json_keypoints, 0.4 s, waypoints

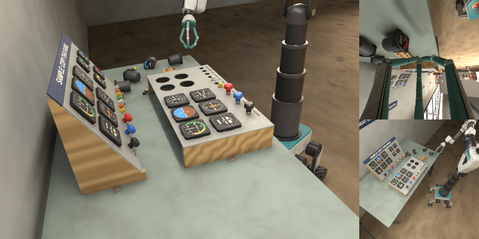R 265 -495 896, 58 55 -61, -38 84 39, 13, tips 0 -12 199, 11 7 200, -12 7 199. Base. Camera 1319 670 1392, -53 -66 -53, -74 66 -8
{"arm": {"points": [195.9, -560.1, 968.3, 271.5, -508.4, 889.1, 259.0, -480.8, 902.0], "thumb": [0.0, -11.6, 198.8], "index": [11.1, 7.3, 199.6], "middle": [-11.9, 6.9, 199.0]}, "base": [0.0, 0.0, 0.000]}

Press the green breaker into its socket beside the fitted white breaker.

{"arm": {"points": [195.7, -560.0, 1025.8, 268.8, -501.9, 949.7, 261.0, -485.2, 957.6], "thumb": [0.0, 0.4, 194.8], "index": [-5.0, -3.7, 192.6], "middle": [1.9, 0.4, 194.0]}}
